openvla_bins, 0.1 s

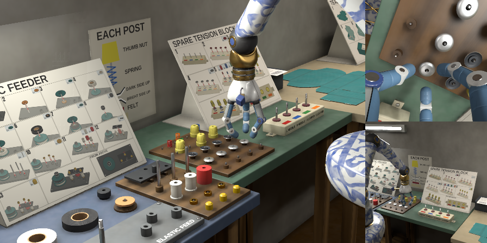R 169 27 1543, 5 95 32, -75 -18 64, 36, tips 0 -26 147, 23 13 147, -23 13 147. Base. Camera 582, -4 -95 -32

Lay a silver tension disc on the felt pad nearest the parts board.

128 132 130 128 128 128 65 128 128 128 128 128 128 128 128 128 128 128 128
